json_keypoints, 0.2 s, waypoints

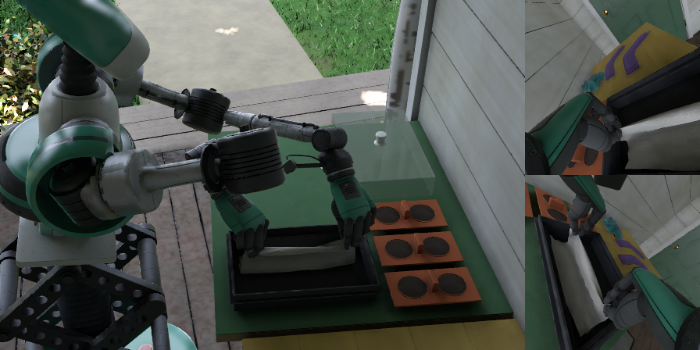R 350 -151 874, 4 -14 -99, 54 -83 14, 0, tips 16 32 123, 22 45 124, 4 44 123, -10 43 56, -22 42 51. L 548 -176 876, 7 -16 -98, -13 98 -17, 0, tips 17 -33 124, 22 -46 124, 7 -44 124, -10 -43 55, -22 -42 51. Base. Camera 155 -1150 1856, 17 77 -61, 98 -21 -1
{"right": {"points": [344.6, -134.0, 993.0, 344.1, -142.4, 872.9, 354.9, -159.0, 875.7], "thumb": [15.6, 31.5, 123.0], "index": [22.1, 44.6, 123.7], "middle": [4.4, 43.7, 123.3], "ring": [-10.5, 43.0, 55.8], "little": [-21.9, 41.8, 50.6]}, "left": {"points": [539.0, -156.7, 994.1, 546.5, -165.8, 874.3, 549.1, -185.4, 877.6], "thumb": [16.8, -32.6, 123.9], "index": [22.3, -45.8, 124.0], "middle": [6.7, -43.6, 123.6], "ring": [-9.7, -43.2, 55.5], "little": [-22.1, -41.7, 50.8]}, "base": [0.0, 0.0, 0.000]}

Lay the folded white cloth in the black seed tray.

{"right": {"points": [338.0, -149.8, 970.3, 340.7, -165.9, 851.0, 351.2, -182.4, 855.2], "thumb": [16.4, 44.2, 119.0], "index": [21.1, 39.0, 120.7], "middle": [4.8, 39.3, 120.8], "ring": [-10.7, 42.7, 55.7], "little": [-21.5, 41.8, 50.5]}, "left": {"points": [531.8, -171.0, 970.2, 543.2, -189.1, 851.7, 545.9, -208.7, 856.7], "thumb": [16.5, -47.8, 118.8], "index": [20.6, -39.2, 121.2], "middle": [4.9, -38.9, 121.0], "ring": [-9.8, -42.8, 55.6], "little": [-21.6, -41.4, 50.8]}, "base": [0.0, 0.1, 0.000]}
